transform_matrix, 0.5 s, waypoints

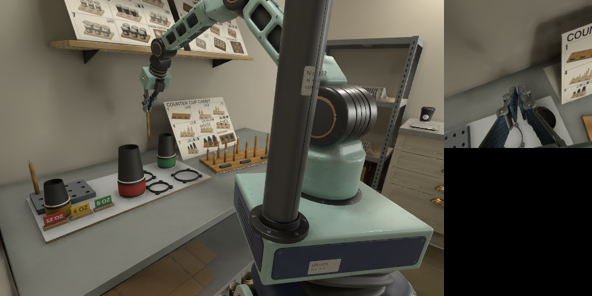R 670 423 268, 50 31 -81, 53 -85 0, 4. Camera -369 276 445, 93 -16 -33, -16 -99 4
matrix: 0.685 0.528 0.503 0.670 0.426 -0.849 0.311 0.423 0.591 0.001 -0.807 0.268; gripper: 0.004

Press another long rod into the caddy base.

matrix: 0.704 0.487 0.517 0.735 0.393 -0.874 0.287 0.242 0.591 0.001 -0.807 0.263; gripper: 0.000
